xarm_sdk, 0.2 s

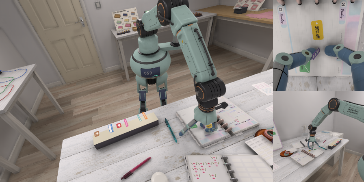R 537 237 781, -8 9 -99, 98 -19 -9, 81, tips 0 -12 147, 18 10 147, -98 56 127. Base. Camera 942 23 1353, -78 -14 -62, -6 99 -14
arm.set_servo_cartesian([537.4, 236.7, 781.4, -174.6, -4.1, 78.4])
arm.set_gripper_position(485)
arm.move_thumb(0.0, -11.9, 146.6)
arm.move_index(18.1, 10.1, 146.6)
arm.move_middle(-98.0, 56.4, 126.6)
base.move(0.0, 0.0, 0.0)

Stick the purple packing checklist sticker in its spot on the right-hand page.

arm.set_servo_cartesian([536.4, 236.4, 782.4, -174.5, -4.1, 78.4])
arm.set_gripper_position(482)
arm.move_thumb(0.0, -11.8, 146.6)
arm.move_index(17.2, 11.2, 146.7)
arm.move_middle(-97.3, 56.1, 127.1)
base.move(0.0, 0.1, 0.0)
